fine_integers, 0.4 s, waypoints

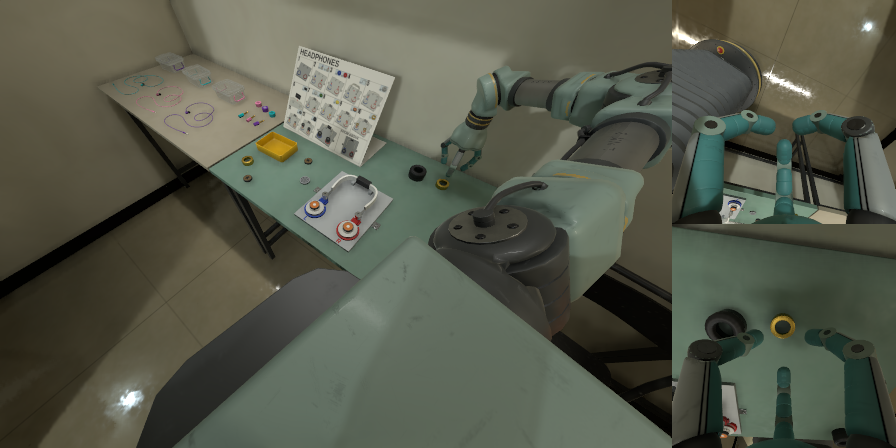R 253 -707 88, 0 0 -100, -97 23 0, 54, tips 0 -35 146, 31 18 146, -31 17 146. L 314 368 200, 0 0 -100, 42 91 0, 22, tips 0 19 133, 17 -10 132, -17 -9 133. Base. Head -41 55. Camera 77 -48 584, 43 -37 -82, -66 -75 0
25299,-70666,8838,19488,-24598,-53,5430,0,-3490,14613,3066,1759,14633,-3059,1743,14616,31413,36844,19979,-6838,-30652,-1,2224,0,1907,13262,1668,-953,13244,-1668,-926,13288,0,0,0,-7184,9672

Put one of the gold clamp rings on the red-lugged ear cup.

25448,-70350,1756,19492,-24592,-56,5441,0,-3499,14611,3077,1760,14627,-3070,1744,14610,31420,36834,19976,-6837,-30656,15,2236,0,1814,13266,1677,-958,13238,-1642,-912,13279,-6,-1,0,-7163,9672
